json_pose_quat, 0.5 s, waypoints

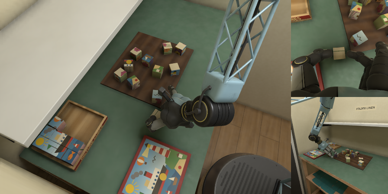R 644 127 55, 60 -8 -80, -11 -99 2, 39, tips 0 -32 157, 30 112 167, 0 30 160, -30 110 169. Camera 482 459 738, 29 -45 -84, -83 -56 1
{"arm": {"position": [0.644, 0.127, 0.055], "rotation": [0.027, 0.947, -0.049, 0.317], "gripper": 0.039, "thumb": [0.000, -0.032, 0.157], "index": [0.030, 0.112, 0.167], "middle": [0.000, 0.030, 0.160], "ring": [-0.030, 0.110, 0.169]}}

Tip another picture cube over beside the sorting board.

{"arm": {"position": [0.645, 0.131, 0.058], "rotation": [0.078, 0.919, -0.349, 0.168], "gripper": 0.037, "thumb": [0.000, -0.032, 0.158], "index": [0.030, 0.125, 0.157], "middle": [0.000, 0.029, 0.160], "ring": [-0.030, 0.124, 0.158]}}
